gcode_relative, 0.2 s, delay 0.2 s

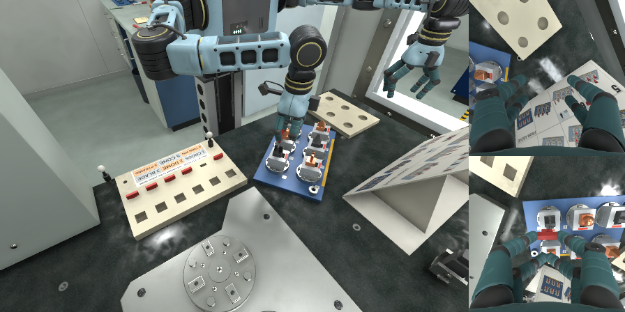R 513 -158 155, -1 0 -100, -48 88 0, 25, tips 19 -20 130, 19 21 131, -19 5 126, -19 -6 127. L 601 201 200, 0 0 -100, 66 75 1, 60, tips 19 38 131, 19 -38 131, -19 -38 131, -19 38 131. Base. Camera 819 -531 548, -59 39 -71, 57 82 -2

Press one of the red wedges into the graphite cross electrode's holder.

T1 G91 G1 X-0.3 Y0.0 Z-22.2 A0.0 B0.0 C0.0 S10.7
T2 G91 G1 X-0.4 Y-0.6 Z0.4 A0.0 B0.0 C0.0 S59.4
